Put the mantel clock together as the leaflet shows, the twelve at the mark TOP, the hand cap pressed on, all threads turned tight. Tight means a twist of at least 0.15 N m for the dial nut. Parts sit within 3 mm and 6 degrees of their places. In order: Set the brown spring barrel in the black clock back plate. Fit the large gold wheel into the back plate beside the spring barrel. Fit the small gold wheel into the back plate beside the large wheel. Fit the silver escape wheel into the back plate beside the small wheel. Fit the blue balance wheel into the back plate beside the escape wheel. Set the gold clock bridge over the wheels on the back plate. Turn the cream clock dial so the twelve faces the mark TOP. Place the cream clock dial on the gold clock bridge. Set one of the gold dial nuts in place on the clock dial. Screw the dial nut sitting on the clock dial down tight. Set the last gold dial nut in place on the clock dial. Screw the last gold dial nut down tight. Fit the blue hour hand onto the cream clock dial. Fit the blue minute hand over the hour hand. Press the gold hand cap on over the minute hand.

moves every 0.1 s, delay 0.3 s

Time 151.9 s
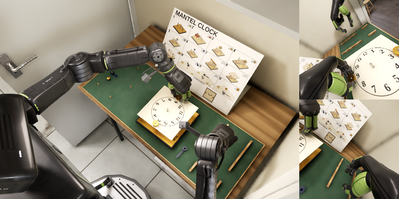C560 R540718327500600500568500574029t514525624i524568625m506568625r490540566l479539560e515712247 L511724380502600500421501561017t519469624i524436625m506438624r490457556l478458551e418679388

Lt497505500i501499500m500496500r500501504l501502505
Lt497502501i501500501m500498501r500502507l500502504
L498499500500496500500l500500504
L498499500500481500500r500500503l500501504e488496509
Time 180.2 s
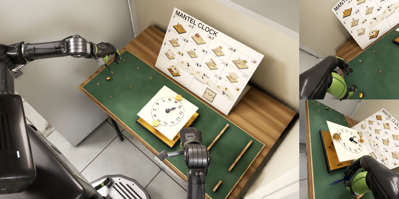C560 R513732330500600500496500600013t515534624i523561625m506561625r490541562l478540556e511716239 L440716421501600501432501426035t515478624i524428625m506428625r490460566l479461560e345670397

hold
R497484503500498500500
R495470510500495500500
R490465521500490500500
R485469530500485500500
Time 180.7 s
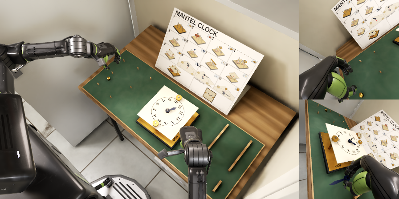C560 R513731330500600500496500600013t515534624i523561625m506561625r490541562l478540556e512715240 L440716421501600501432501426035t515478624i524428625m506428625r490460566l479461560e345670397

R481479539500480500500
R478492545500478500500
R478498546501477500500
R479499543501478500500
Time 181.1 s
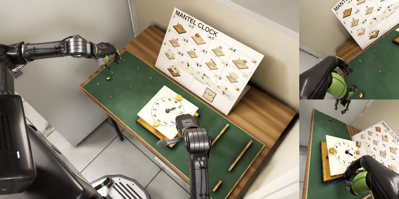C560 R509718341500600500478500598013t515534624i523561625m506561625r490541562l478540556e517710259 L440716421501600501432501426035t515478624i524428625m506428625r490460566l479461560e345670397

R484499532501484500500
R489498521501490501500
R496498509501495500500
R499499501
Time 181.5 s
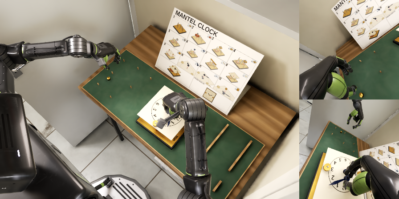C560 R500717361500600500448500585013t515534624i523561625m506561625r490541562l478540556e514705278 L439716421501600501432501426035t515478624i524428625m506428625r490460566l479461560e345670397

hold
hold
R501503498
R501507498
